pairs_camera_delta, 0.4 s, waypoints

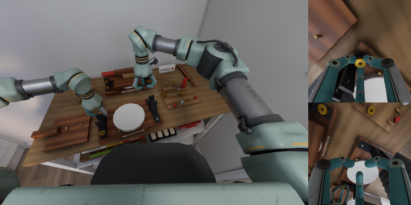R -55 -89 576, -1 64 76, 29 73 -62, 28, tips 0 -22 132, 19 11 132, -19 11 132. L -304 62 587, 0 64 77, -6 -77 64, 20, tips 0 18 146, 13 -9 145, -19 -8 146. Base. Camera 548, 0 -64 -77

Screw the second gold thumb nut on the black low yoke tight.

R: position x=+0 y=+0 z=+0 grip=-1 index index_x=+0 index_y=+0 index_z=+0 middle middle_x=+0 middle_y=+0 middle_z=+0 | L: position x=+3 y=+1 z=-2 rotation rx=+0.0 ry=-7.1 rz=-8.7 grip=-12 thumb thumb_x=+0 thumb_y=+1 thumb_z=+0 index index_x=+1 index_y=+0 index_z=+0 middle middle_x=-1 middle_y=+0 middle_z=+0 | base forward=+0 left=+0 turn_left=+0.0
